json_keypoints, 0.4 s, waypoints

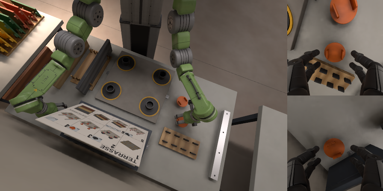R 575 -400 883, 0 0 -100, -65 76 0, 80, tips 19 -48 147, 18 48 147, -18 48 147, -18 -48 147. L 517 349 882, -1 0 -100, -18 98 0, 81, tips 18 48 147, 18 -48 146, -18 -48 147, -18 48 147. Base. Camera 681 66 1691, -34 2 -94, -11 99 6
{"right": {"points": [575.4, -400.5, 1002.7, 607.7, -438.3, 882.5, 542.7, -361.6, 882.9], "thumb": [18.5, -48.4, 146.6], "index": [18.4, 48.1, 146.9], "middle": [-18.4, 48.3, 146.6], "ring": [-18.4, -48.5, 146.7]}, "left": {"points": [518.0, 349.2, 1002.4, 508.3, 398.9, 882.5, 526.1, 299.7, 882.3], "thumb": [18.2, 48.4, 146.6], "index": [18.4, -48.4, 146.5], "middle": [-18.4, -48.2, 146.6], "ring": [-18.4, 48.5, 146.6]}, "base": [0.0, 0.0, 0.000]}

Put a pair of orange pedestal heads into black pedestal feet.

{"right": {"points": [579.5, -401.9, 959.7, 612.2, -440.0, 839.6, 546.9, -362.9, 839.8], "thumb": [18.5, -48.6, 146.6], "index": [18.4, 49.1, 146.8], "middle": [-18.4, 49.1, 146.5], "ring": [-18.4, -48.8, 146.7]}, "left": {"points": [518.5, 348.3, 959.9, 509.0, 398.4, 840.0, 526.9, 298.8, 839.7], "thumb": [18.2, 48.7, 146.6], "index": [18.4, -48.7, 146.5], "middle": [-18.4, -48.5, 146.6], "ring": [-18.4, 48.8, 146.5]}, "base": [-0.1, 0.3, 0.000]}
